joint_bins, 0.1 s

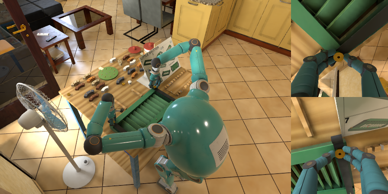R joints 150 77 -112 123 111 -72 166, 435 -186 81, 0 1 -100, -17 -99 -1, 18, tips 0 -18 146, 12 16 146, -12 17 146. L joints 121 91 -79 124 -75 87 -166, 433 264 80, 0 0 -100, -71 71 0, 18, tips 0 18 145, 12 -17 146, -12 -17 146. Torso joints 339. Base. Camera -205 659 1122, 44 -51 -74, -76 -66 0

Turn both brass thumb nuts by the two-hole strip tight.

124 129 133 128 127 126 96 41 128 127 128 128 129 128 128 129 128 128 127 128 127 128 128 162 42 128 129 128 128 127 128 128 127 128 128 128 128 128
